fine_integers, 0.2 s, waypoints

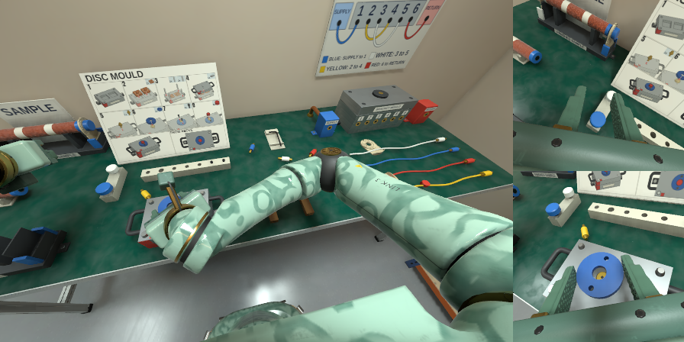R 423 151 108, 67 47 -57, 57 -82 -1, 59. L 527 395 216, 75 33 -57, 40 -92 0, 34. Base. Head -12 51. Camera 184 -15 487, 62 -13 -78, -21 -98 0
42337,15129,10790,-24458,-7576,-12754,5933,52692,39491,21616,-25735,-5322,-13440,3383,0,0,0,-2077,8889

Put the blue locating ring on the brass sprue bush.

42373,15036,10370,-24453,-7575,-12766,4946,52682,39491,21631,-25733,-5322,-13442,3383,1,1,0,-2069,8891
